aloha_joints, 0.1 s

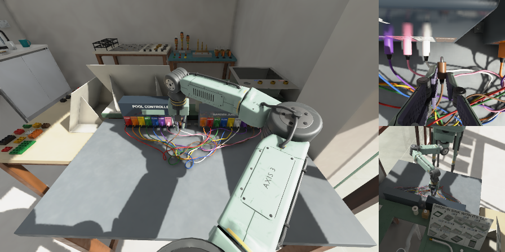R joints 44 108 -87 98 100 -84 53, 780 59 78, 18 1 -98, 2 -100 -1, 14. Torso joints 595. Base. Camera 242 2 515, 77 2 -63, 2 -100 0
[0.774, 1.877, -1.513, 1.703, 1.737, -1.468, 0.926, 0.11, 0.595, 0.000, 0.000, 0.000]

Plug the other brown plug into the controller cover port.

[0.753, 1.851, -1.555, 1.675, 1.693, -1.441, 0.929, 0.00, 0.595, 0.000, 0.000, 0.000]
